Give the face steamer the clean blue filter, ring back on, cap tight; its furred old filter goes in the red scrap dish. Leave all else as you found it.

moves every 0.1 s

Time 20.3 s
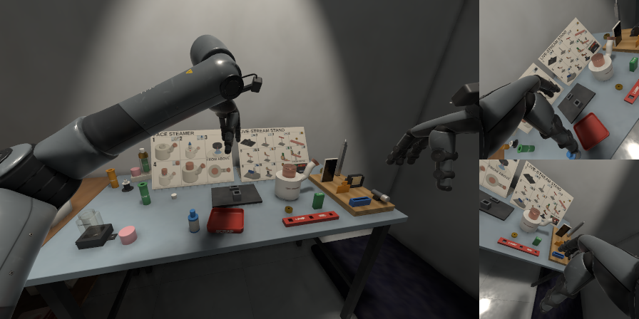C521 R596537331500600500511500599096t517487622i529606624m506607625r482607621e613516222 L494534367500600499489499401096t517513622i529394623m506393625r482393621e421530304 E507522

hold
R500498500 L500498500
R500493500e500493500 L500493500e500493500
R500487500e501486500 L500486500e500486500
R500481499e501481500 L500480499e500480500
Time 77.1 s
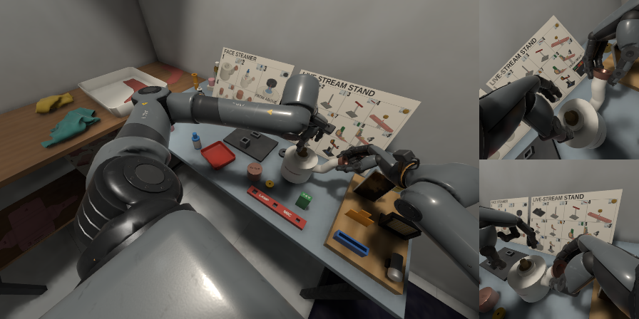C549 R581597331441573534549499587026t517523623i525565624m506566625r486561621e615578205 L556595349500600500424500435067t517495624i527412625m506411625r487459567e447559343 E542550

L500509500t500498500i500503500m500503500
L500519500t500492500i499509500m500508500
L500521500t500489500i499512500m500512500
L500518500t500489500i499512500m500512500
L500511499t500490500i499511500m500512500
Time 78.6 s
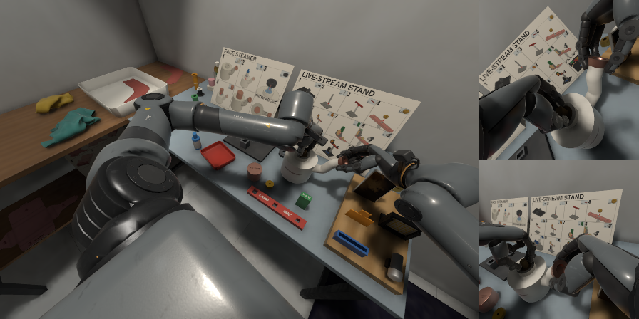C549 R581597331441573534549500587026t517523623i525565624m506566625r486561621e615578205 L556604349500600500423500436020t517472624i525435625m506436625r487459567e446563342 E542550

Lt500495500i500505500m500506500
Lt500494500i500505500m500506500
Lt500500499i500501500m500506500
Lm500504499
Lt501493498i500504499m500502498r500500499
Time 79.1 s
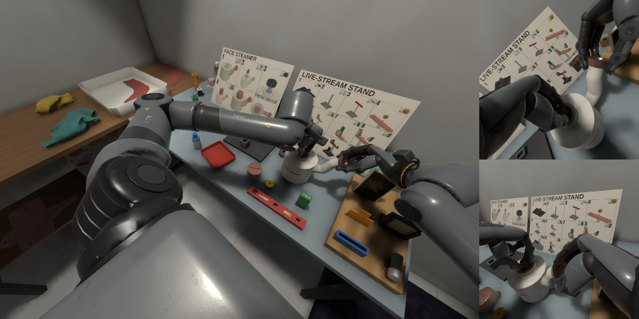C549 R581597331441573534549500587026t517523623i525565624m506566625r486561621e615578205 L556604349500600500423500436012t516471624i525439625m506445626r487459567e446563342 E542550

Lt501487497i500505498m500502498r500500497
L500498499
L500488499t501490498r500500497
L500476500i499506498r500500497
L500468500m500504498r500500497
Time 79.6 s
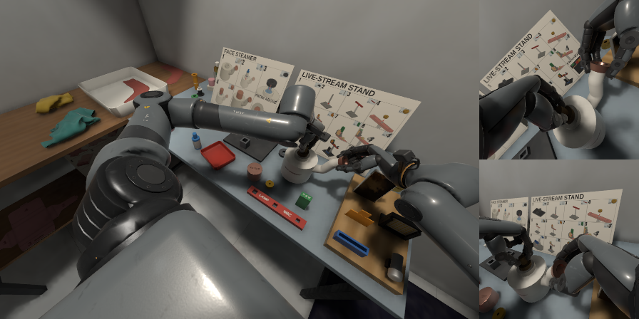C549 R581597331441573534549500587026t517523623i525565624m506566625r486561621e615578205 L556601349500600500423500436009t516468624i525439625m506444625r487459563e447561343 E542550

L499467499r500500497
L497469499r500500497
L494474501500499500500t501490497i499507498
L483483505500497500500r500499497
L472492508500496500500e473482492
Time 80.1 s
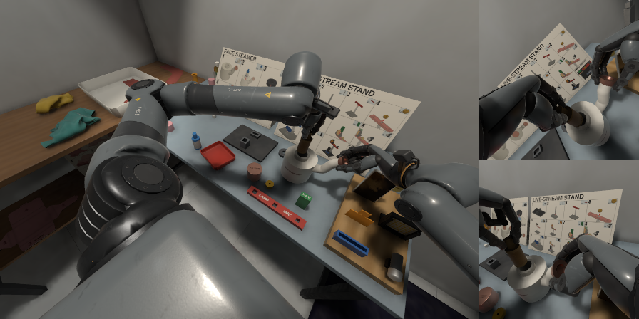C549 R580597331441573534549500587026t517523623i525565624m506566625r486561621e615578205 L554585350500600500424500435009t516467624i525439625m506444624r487459559e444554343 E542550

L463500510500495500500
L458503513500494500500r500499499
L453507514500494500500
L450509515500493500500r500499499
L448511515500493500500
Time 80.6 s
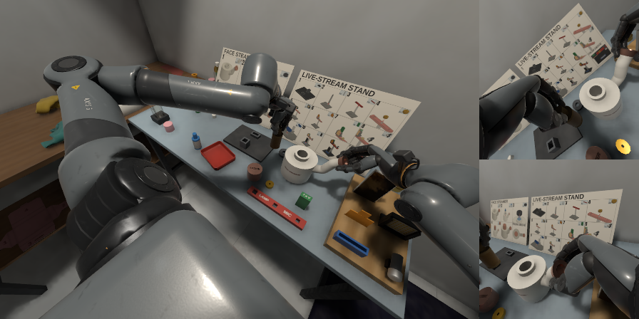C549 R581597331441573534549500587026t517523623i525565624m506566625r486561621e615578205 L529588357500600500433501426009t516467624i525439625m506444624r486458557e421536329 E542550

L449512515500493500500t502489497
L453511515500494500500i499508498m500504498e504426448
L458510514500494500500t502488497e523433454
L459512512500494501500e524452464
L455515513500494501500t501488497e508480477
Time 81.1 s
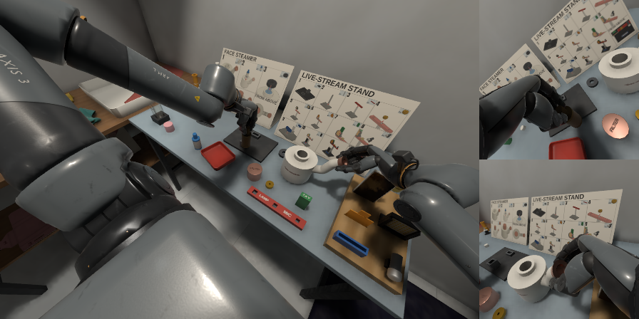C549 R580598331441573534549500587026t517523623i525565624m506566625r486561621e615579205 L504595365500600500442500419009t517467624i525439625m506444624r486457556e424499303 E542550

L451518515500494500500
Rt503516497m499495498 L450520515499493500500
L456521513499494500500
L468520509500495500500
L481515505
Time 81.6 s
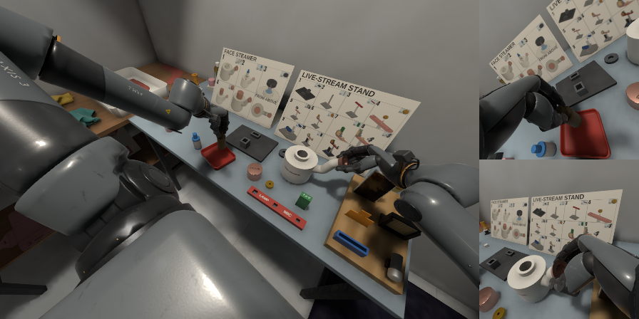C549 R581597331441573534549499587026t517523623i525565624m506566624r486561621e615578205 L481604371500600500451500413009t516467624i525440625m506444624r486457556e418503299 E542550

L492507502500498501500
hold
hold
hold
L500509500501500500500
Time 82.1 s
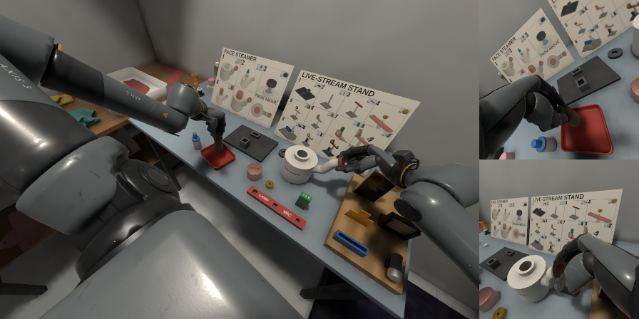C549 R580597331441573534549500587026t517523623i525565624m506566624r486561621e615578205 L478607372500600500453499412009t516467624i525440625m506444624r486457556e416504300 E542550

L499519500
L500522500
L500520500
L501515499
L500509499
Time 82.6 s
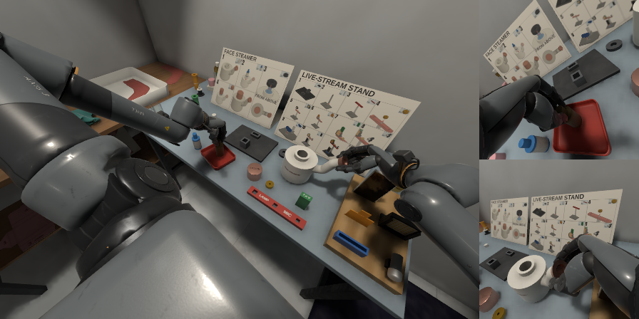C549 R581597331441573534549500587026t517523623i525565624m506566624r486561621e615578205 L478616372500600500453500412009t516467624i525439625m506444624r486457556e412513306 E542550

L499504499
hold
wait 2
Lt501494499i500504499m500502500
Lt501500500i500501500m500501500
Lt500501500i500499500m500499500
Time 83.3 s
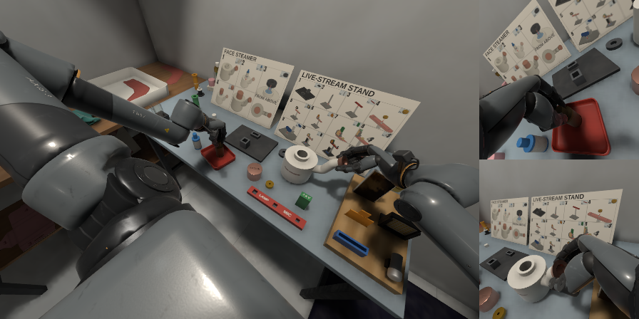C549 R581597331441573534549500587026t517523623i525565624m506566624r486561621e615578205 L478618372500600501453500412010t516469624i525439625m506444625r486457556e412513306 E542550

Lt500501500i500498500m500498500
Lt500501500i500497500m500497500
L500501500t500502500i500497500m500496500
Lt500508499i501493499m500489499r500501504
Lt500512499i501489499m500485500r500501505
